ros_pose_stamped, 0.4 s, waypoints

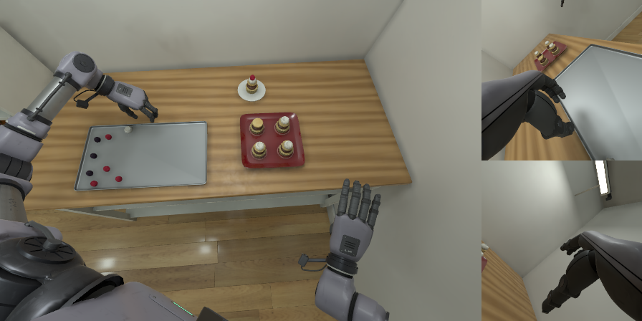R 416 -173 1003, 90 -2 -43, 42 30 86, 96, tips 15 -12 123, 26 105 124, 5 106 125, -16 106 122, -40 102 103. L 412 533 899, 0 0 -100, -36 93 0, 50, tips 15 -14 124, 23 -79 125, 5 -80 126, -11 -40 66, -27 -38 59. Base. Camera 210 26 1524, 32 17 -93, 46 -89 0
right_pose: {position: {x: 0.4162, y: -0.1731, z: 1.0030}, orientation: {x: 0.507, y: 0.679, z: 0.306, w: 0.435}}
right_gripper: {position: 0.0960}
right_thumb: {thumb_x: 0.0150, thumb_y: -0.0121, thumb_z: 0.1231}
right_index: {index_x: 0.0259, index_y: 0.1055, index_z: 0.1244}
right_middle: {middle_x: 0.0050, middle_y: 0.1064, middle_z: 0.1253}
right_ring: {ring_x: -0.0161, ring_y: 0.1062, ring_z: 0.1217}
right_little: {little_x: -0.0397, little_y: 0.1020, little_z: 0.1032}
left_pose: {position: {x: 0.4118, y: 0.5325, z: 0.8994}, orientation: {x: -0.183, y: 0.983, z: -0.002, w: 0.002}}
left_gripper: {position: 0.0496}
left_thumb: {thumb_x: 0.0146, thumb_y: -0.0145, thumb_z: 0.1240}
left_index: {index_x: 0.0234, index_y: -0.0787, index_z: 0.1250}
left_middle: {middle_x: 0.0050, middle_y: -0.0796, middle_z: 0.1256}
left_ring: {ring_x: -0.0113, ring_y: -0.0401, ring_z: 0.0659}
left_little: {little_x: -0.0270, little_y: -0.0375, little_z: 0.0591}
base: {forward: 0.0000, left: 0.0000, turn_left: 0.000}

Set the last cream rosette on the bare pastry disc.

right_pose: {position: {x: 0.4160, y: -0.1730, z: 1.0030}, orientation: {x: 0.508, y: 0.678, z: 0.305, w: 0.435}}
right_index: {index_x: 0.0259, index_y: 0.1054, index_z: 0.1244}
right_middle: {middle_x: 0.0050, middle_y: 0.1063, middle_z: 0.1253}
right_ring: {ring_x: -0.0161, ring_y: 0.1062, ring_z: 0.1218}
left_pose: {position: {x: 0.3673, y: 0.6146, z: 0.8721}, orientation: {x: -0.170, y: 0.986, z: -0.002, w: 0.002}}
left_gripper: {position: 0.0503}
left_thumb: {thumb_x: 0.0145, thumb_y: -0.0143, thumb_z: 0.1240}
left_index: {index_x: 0.0231, index_y: -0.0788, index_z: 0.1250}
left_ring: {ring_x: -0.0113, ring_y: -0.0401, ring_z: 0.0660}
left_little: {little_x: -0.0273, little_y: -0.0374, little_z: 0.0587}
base: {forward: 0.0000, left: 0.0001, turn_left: 0.000}
